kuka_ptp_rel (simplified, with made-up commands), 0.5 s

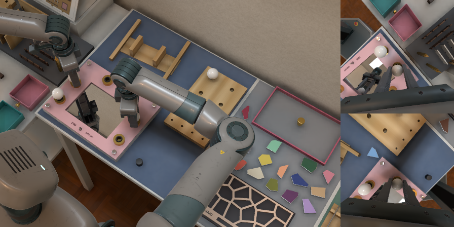R joints 79 9 -82 104 81 -99 156, 507 58 842, 0 -1 -100, -89 -46 0, 37. L joints 107 55 -118 117 93 -73 -158, 531 314 842, 0 -1 -100, 60 80 -1, 37. Torso joints 620. Base. Camera -43 -431 2226, 40 25 -88, 51 -86 -2

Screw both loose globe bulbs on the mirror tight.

R: PTP_REL {A1 -0.21, A2 0.01, A3 0.22, A4 0.15, A5 -0.28, A6 -0.21, A7 3.33}
R: GRIP(32.4)
L: PTP_REL {A1 -0.18, A2 0.17, A3 0.27, A4 0.17, A5 -0.10, A6 -0.20, A7 -2.76}
L: GRIP(32.5)
